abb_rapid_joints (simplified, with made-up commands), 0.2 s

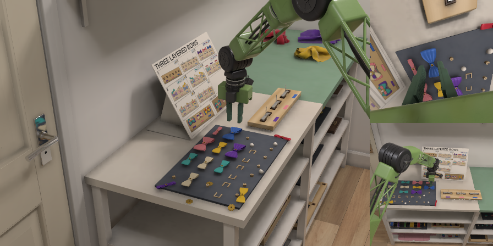R joints 5 44 89 0 47 60, 938 -76 60, 0 0 -100, -90 -43 0, 28. Torso joints 532. Base. Camera -325 1056 910, 72 -52 -45, -60 -80 -3
MoveAbsJ [5.0,43.8,88.7,0.1,47.5,59.6], v10, fine, tool0;
g_MoveTo 27.9;
Set_torso [532.5];
Set_base [0.0,0.0,0.0];

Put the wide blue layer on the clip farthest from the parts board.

MoveAbsJ [4.2,44.1,90.0,0.2,45.9,60.8], v100, fine, tool0;
Set_base [0.0,-0.1,0.0];
